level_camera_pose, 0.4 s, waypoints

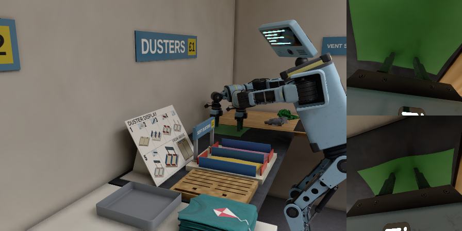R 297 530 2063, -1 100 0, 49 0 87, 50. L 451 530 1977, 0 100 0, 48 0 88, 50. Base. Camera 551, 0 21 98, 100 1 0
R574632766499600500549500587050 L613632744500600500548500588050 B500500500

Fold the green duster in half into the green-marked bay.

R574635766499600500549500587050 L613635744500600500548500587050
